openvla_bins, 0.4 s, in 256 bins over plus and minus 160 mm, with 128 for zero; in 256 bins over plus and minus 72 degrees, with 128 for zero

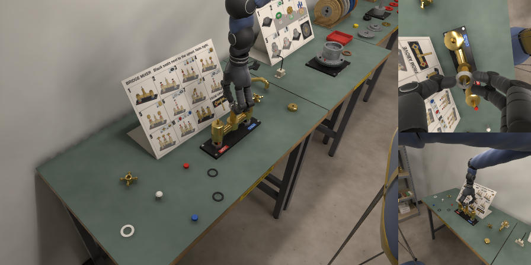R 124 -95 1115, 0 73 68, 43 62 -66, 29, tips 0 -27 158, 15 24 160, -15 24 160. Camera 844, 0 -73 -69

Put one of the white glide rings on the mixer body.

128 138 137 128 128 128 23 128 128 128 128 128 128 128 128 128
